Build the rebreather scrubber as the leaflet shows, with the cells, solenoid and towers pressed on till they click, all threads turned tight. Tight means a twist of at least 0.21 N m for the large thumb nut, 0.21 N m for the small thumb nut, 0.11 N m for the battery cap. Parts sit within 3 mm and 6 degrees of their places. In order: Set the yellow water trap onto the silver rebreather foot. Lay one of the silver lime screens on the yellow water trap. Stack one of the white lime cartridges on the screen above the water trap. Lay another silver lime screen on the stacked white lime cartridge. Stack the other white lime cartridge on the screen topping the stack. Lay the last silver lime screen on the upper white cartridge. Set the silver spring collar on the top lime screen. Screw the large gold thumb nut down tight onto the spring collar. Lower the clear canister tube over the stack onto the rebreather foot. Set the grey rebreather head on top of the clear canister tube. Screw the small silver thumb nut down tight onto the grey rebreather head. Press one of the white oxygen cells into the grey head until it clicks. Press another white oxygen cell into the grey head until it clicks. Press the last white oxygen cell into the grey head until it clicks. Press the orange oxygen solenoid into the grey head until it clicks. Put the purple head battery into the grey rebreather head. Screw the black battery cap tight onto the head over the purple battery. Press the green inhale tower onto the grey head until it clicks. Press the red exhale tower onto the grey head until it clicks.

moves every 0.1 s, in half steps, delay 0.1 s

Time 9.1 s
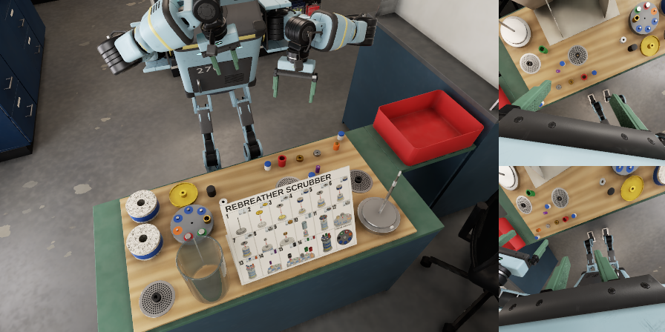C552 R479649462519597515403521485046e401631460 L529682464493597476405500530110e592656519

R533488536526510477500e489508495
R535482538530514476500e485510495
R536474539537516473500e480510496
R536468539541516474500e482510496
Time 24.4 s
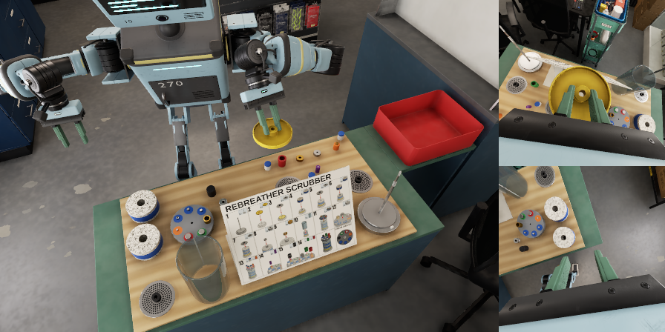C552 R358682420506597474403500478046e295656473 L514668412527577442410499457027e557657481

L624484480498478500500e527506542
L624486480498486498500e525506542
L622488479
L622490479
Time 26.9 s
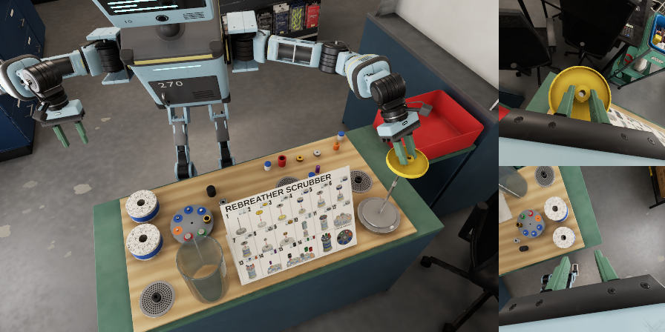C552 R358682420506597474403500478046e295656473 L607689397535576446417498445027e567668498

L498564500
L500564502
L500552502
L500538500
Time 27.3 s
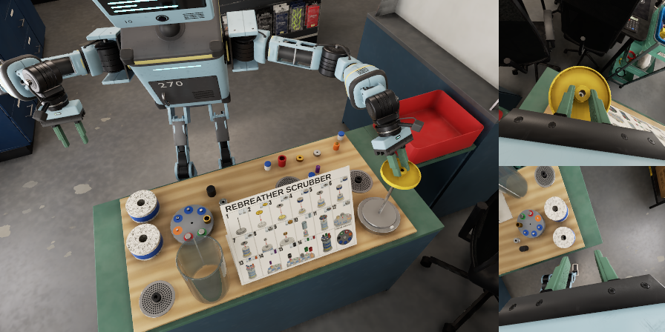C552 R358682420506597474403500478046e295656473 L607705398534577446417498444027e568673501

L500528500
L500524500
L500518500
L500514500
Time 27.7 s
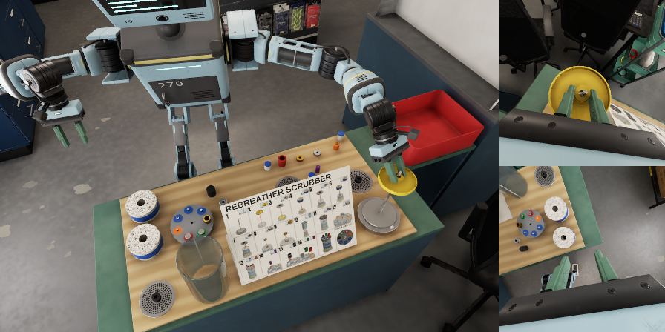C552 R358682420506597474403500478046e295656473 L607710397534576445417498445027e568674501

hold
hold
hold
L500504500
L500498500
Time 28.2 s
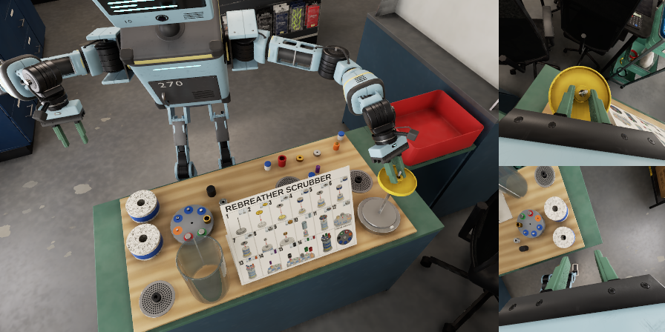C552 R358682420506597474403500478046e295656473 L607710397535576445417498445027e568675501

L500496498
L500498496
L498504498
L500508498
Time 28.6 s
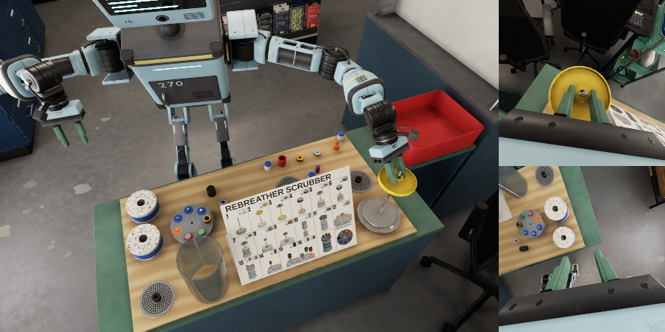C552 R358682420506597474403500478046e295656473 L607710397534577446417498445027e568675501

L500510498e500494498
L500512498
hold
hold
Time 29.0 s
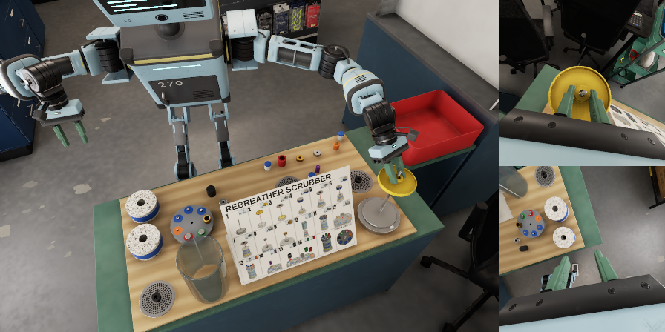C552 R358682420506596474403500478046e295656473 L607710397535576445417498444027e568674501

hold
L500504498
L500498500
L502496500
L502498502
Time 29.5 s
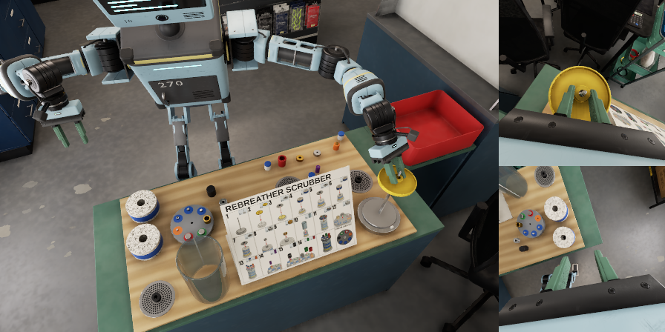C552 R358682420506597474403500478046e295656474 L607710397534577446417498445027e568674501

L500502502
L500510502
L500510500
L502510498
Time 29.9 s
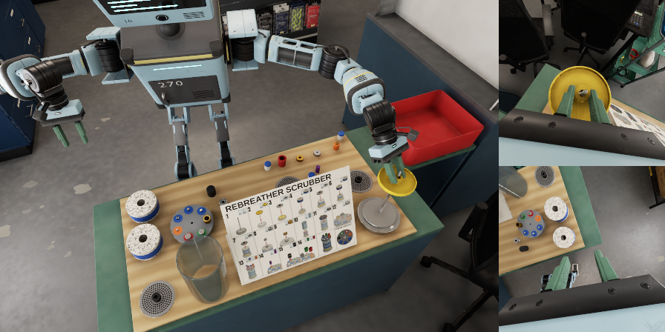C552 R358682420506596474403500478046e295656474 L607711398534577445417498445027e568674501

L500504498
hold
hold
hold
L502532500
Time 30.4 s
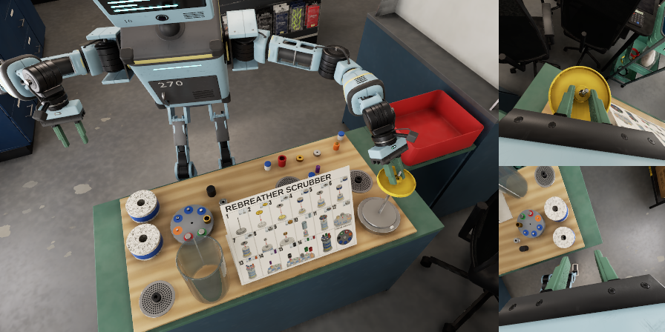C552 R358682420506597474403500478046e295656473 L607712398534577446417498445027e568674501

L500564500
L500584500
L500588500
L502594500
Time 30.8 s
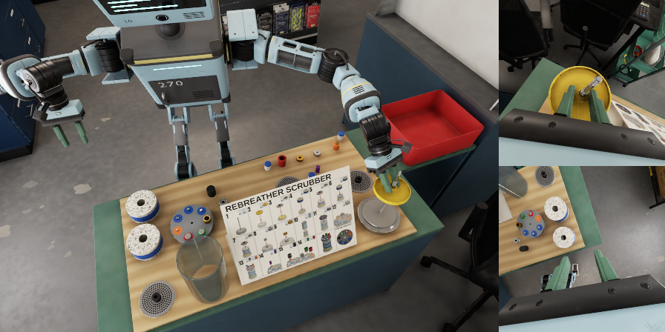C552 R358682420506597474403500478046e295656473 L607728398534577446417498445027e567679501

L502594500502498500500
L500594500
L500590500500500500500e487528481
L500576500
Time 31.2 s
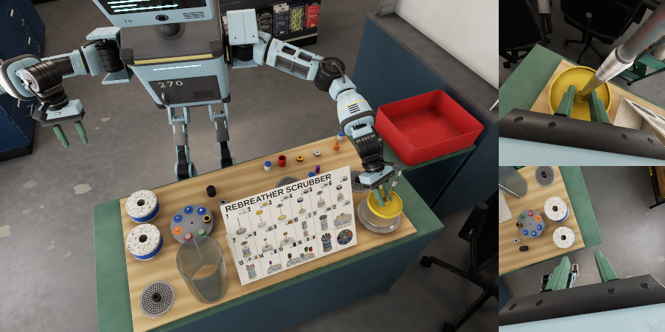C552 R358682420506597474403500478046e295656473 L607749397535577446417498444027e565686497

L500558500
L500540502
L500526502
L500512500
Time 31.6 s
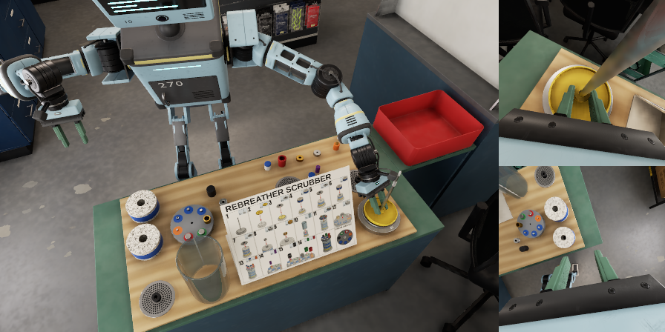C552 R358682420506597474403500478046e295656473 L607759398535577446417498444027e563690495

hold
L500504500
hold
L500500500500500500500
hold
